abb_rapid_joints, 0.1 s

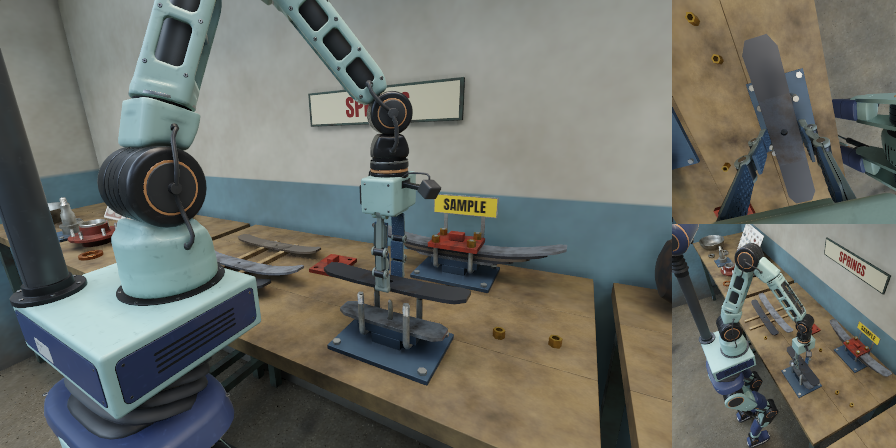R joints 5 18 -37 129 18 38 -145, 311 -224 150, 0 0 -100, -100 0 0, 50. Torso joints 380. Base. Camera -233 -484 431, 79 54 -29, 55 -83 -6
MoveAbsJ [5.1,18.5,-37.3,128.9,18.3,37.9,-145.4], vmax, fine, tool0;
g_MoveTo 49.5;
Set_torso [379.8];
Set_base [0.0,0.0,0.0];

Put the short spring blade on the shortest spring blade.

MoveAbsJ [5.8,19.1,-36.7,129.3,19.0,37.0,-146.2], vmax, fine, tool0;
g_MoveTo 39.7;
Set_base [0.0,0.1,0.0];
